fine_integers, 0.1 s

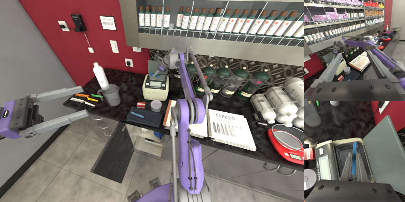R 661 -407 1096, 53 26 -81, 58 -81 12, 11. L 285 43 1368, 1 -100 -7, -99 -1 -12, 80. Camera 28 -38 1573, 59 -32 -74, -48 -88 0
66065,-40703,109643,-27618,-9428,-9344,1093,28550,4280,136788,12107,-13435,12682,8000

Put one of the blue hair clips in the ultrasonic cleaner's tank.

65812,-40593,106684,-27551,-9619,-7985,817,28579,4277,136776,12109,-13433,12680,8000
